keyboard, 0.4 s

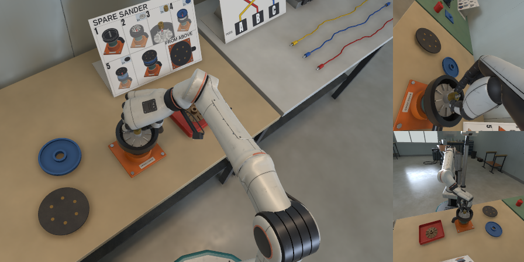R -50 922 531, -16 95 26, -95 -8 -30, 9, tips 22 45 176, 22 86 178, 10 64 89, -15 60 80, -31 59 72. Camera 1093, 13 86 50, 99 -15 0

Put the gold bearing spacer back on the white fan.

> z8 thumb 0 -8 0 index -1 9 1 middle 0 -1 2 ring 0 -1 2 little -1 -1 2
